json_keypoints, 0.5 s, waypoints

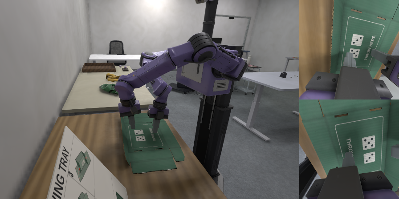R 439 166 31, 16 5 -99, 97 -21 14, 0. L 552 150 70, -17 -4 -98, -96 22 16, 0. Base. Camera 789 846 495, -39 -85 -36, -91 40 4
{"right": {"points": [420.1, 159.1, 149.7, 429.3, 167.8, 30.0, 448.6, 163.5, 32.8]}, "left": {"points": [572.6, 154.5, 188.4, 542.1, 152.0, 71.9, 561.4, 147.6, 68.7]}, "base": [0.0, 0.0, 0.000]}

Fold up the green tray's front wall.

{"right": {"points": [335.5, 201.5, 157.3, 320.8, 205.0, 37.9, 340.4, 200.8, 37.0]}, "left": {"points": [552.3, 173.0, 126.8, 519.5, 165.5, 11.2, 538.7, 161.0, 7.8]}}
